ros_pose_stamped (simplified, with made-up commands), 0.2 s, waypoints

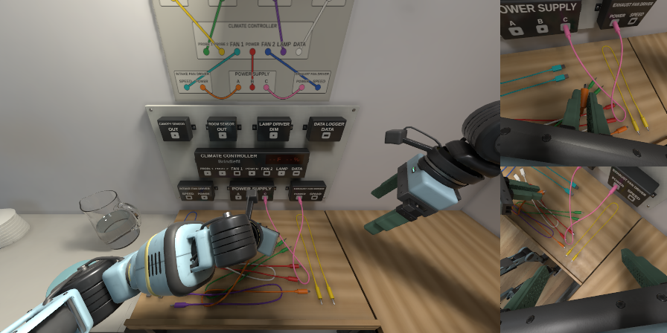R 428 -271 306, 22 29 -93, 80 -60 1, 110. L 471 -36 164, 59 -32 -74, -46 -89 2, 11. Base. Head 0 34. Camera 179 0 579, 83 0 -55, 0 -100 0
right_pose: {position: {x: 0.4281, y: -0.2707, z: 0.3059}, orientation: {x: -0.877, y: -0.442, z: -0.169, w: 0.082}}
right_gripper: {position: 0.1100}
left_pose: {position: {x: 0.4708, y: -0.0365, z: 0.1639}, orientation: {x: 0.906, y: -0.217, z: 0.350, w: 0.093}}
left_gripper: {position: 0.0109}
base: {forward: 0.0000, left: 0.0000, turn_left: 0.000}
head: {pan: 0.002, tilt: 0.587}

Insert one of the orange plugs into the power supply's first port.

right_pose: {position: {x: 0.4282, y: -0.2706, z: 0.3059}, orientation: {x: -0.877, y: -0.442, z: -0.169, w: 0.082}}
left_pose: {position: {x: 0.5378, y: 0.0146, z: 0.1407}, orientation: {x: 0.932, y: -0.035, z: 0.360, w: 0.019}}
left_gripper: {position: 0.0000}
base: {forward: 0.0002, left: 0.0001, turn_left: 0.000}
head: {pan: 0.011, tilt: 0.574}
